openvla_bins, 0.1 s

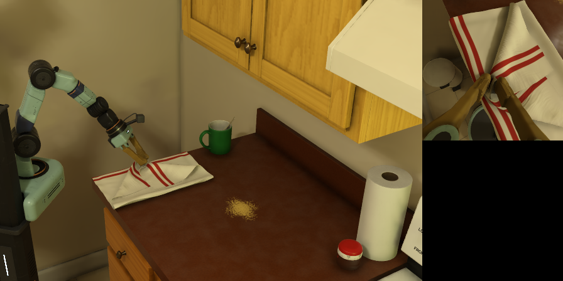R -222 60 1959, 59 73 33, -12 49 -87, 10. Camera 1962, 2 -87 -49

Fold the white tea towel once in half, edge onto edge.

128 128 128 128 128 128 77
